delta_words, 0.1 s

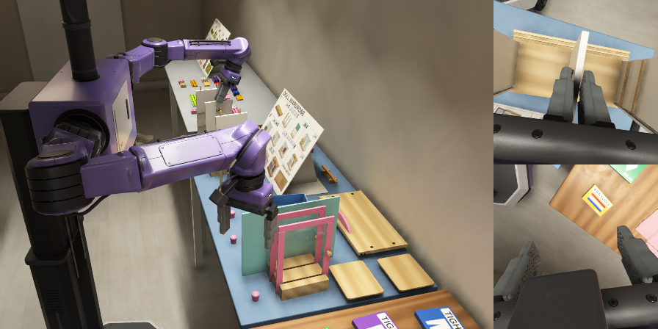R 4 614 806, 0 100 0, 89 0 -45, 94. L -105 701 1799, -40 90 -15, -34 0 94, 12. Base. Camera 962, 0 49 87, 100 -1 0

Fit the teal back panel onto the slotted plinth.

R near 1 L right 6 up 30 away 2 tipaway 1 ccw 2 B500500500
